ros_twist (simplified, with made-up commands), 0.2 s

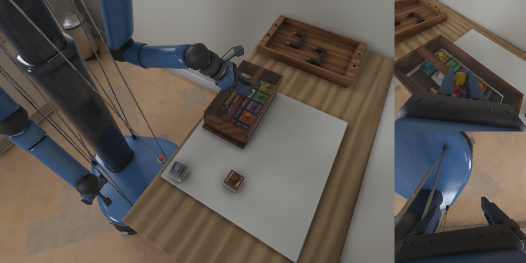R 59 -216 539, -30 0 -95, 14 -99 -4, 94. L 433 344 942, 64 44 -63, 57 -82 0, 29. Base. Camera 617 -212 1568, -31 42 -85, 82 58 -1

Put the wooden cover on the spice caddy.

right_twist: {linear: {x: 0.000, y: 0.000, z: 0.000}, angular: {x: 0.00, y: 0.00, z: 0.00}}
right_gripper: {position: 0.094}
left_twist: {linear: {x: 0.001, y: 0.002, z: -0.072}, angular: {x: 0.00, y: 0.00, z: 0.00}}
left_gripper: {position: 0.000}
cmd_vel: {linear: {x: 0.000, y: 0.000}, angular: {z: 0.00}}
